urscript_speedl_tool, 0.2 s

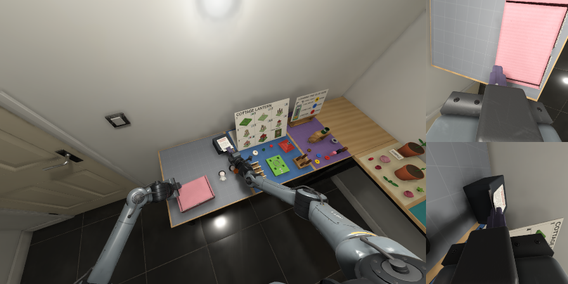R 107 861 469, -40 34 85, -15 -94 31, 0. L -192 809 203, 17 92 34, 38 26 -89, 0. Base. Camera 949, 0 85 52, 100 0 0

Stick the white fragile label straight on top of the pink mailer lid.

speedl(in_tool([0.003, 0.092, -0.018, 0.00, 0.00, 0.00]), a=5) # right
rq_move(255) # right
speedl(in_tool([0.000, 0.000, 0.000, 0.00, 0.00, 0.00]), a=5) # left
rq_move(255) # left
set_base([0.000, 0.000, 0.00])
